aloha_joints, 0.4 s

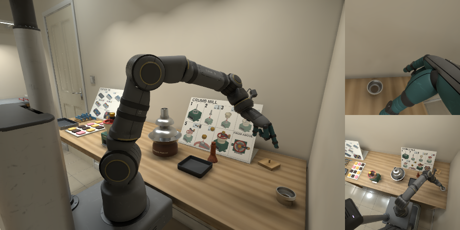R joints 49 10 24 96 -47 69 124, 401 -312 1073, 31 -21 -93, -62 -79 -3, 58, tips 12 -9 104, 13 87 105, 5 36 62. Torso joints 522. Base. Camera -211 -391 1301, 77 58 -26, 60 -80 -1
[0.864, 0.183, 0.413, 1.670, -0.815, 1.212, 2.171, 0.72, 0.012, -0.009, 0.104, 0.013, 0.087, 0.105, 0.005, 0.036, 0.062, 0.522, 0.000, 0.000, 0.000]

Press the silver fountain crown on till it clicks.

[0.872, 0.483, 0.384, 1.645, -1.000, 1.177, 2.485, 0.72, 0.012, -0.008, 0.104, 0.012, 0.087, 0.104, 0.005, 0.037, 0.061, 0.523, 0.000, 0.000, 0.000]
